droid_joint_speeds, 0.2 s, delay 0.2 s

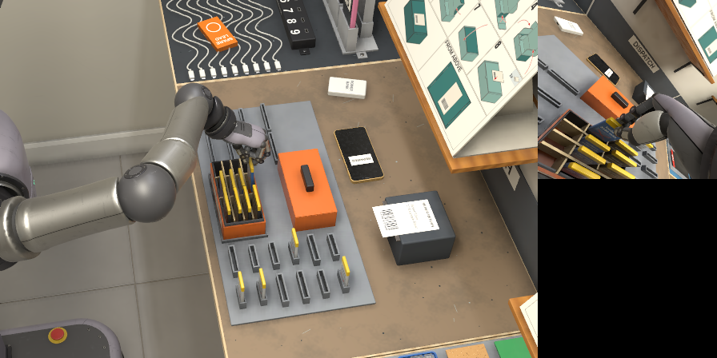R joints 115 16 67 97 71 71 -85, 542 52 134, 6 0 -100, 99 -15 6, 2, tips 12 30 105, 20 43 106, 5 46 105, -9 34 47. Torso joints 697. Base. Camera 309 -1100 1433, 15 64 -76, 98 -20 3

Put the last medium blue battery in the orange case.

[-0.12, -0.03, -0.12, 0.02, -0.17, -0.09, 0.15, 1.00, 0.000, 0.000, 0.000, 0.000, 0.000, 0.000, 0.000, 0.000, 0.000, 0.000, 0.000, 0.000, 0.000, 0.000, 0.000, 0.00]
